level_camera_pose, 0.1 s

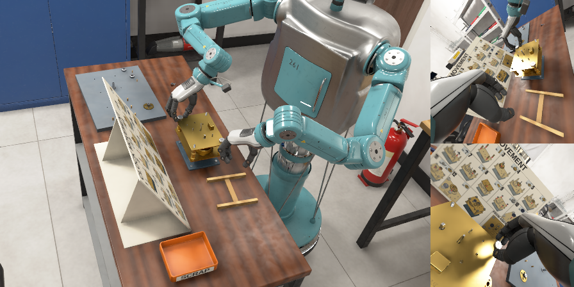R 0 922 1107, -5 100 -2, -91 -5 -42, 19, tips 13 30 124, 24 65 126, 6 64 125. L 168 861 864, 0 100 0, 92 0 -39, 33, tips 16 -23 124, 21 -71 126, 4 -71 126. Base. Camera 1892, 8 68 73, 99 -12 0
R500730527495600498409495458019t500500500i500500500m500500500 L542715466500600500592500461033t500500500i500500500m500500500 B500500500

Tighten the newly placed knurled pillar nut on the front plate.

R500731527495600498410495457024t504497501m501502501 L542715466500600500592500461034t500501500
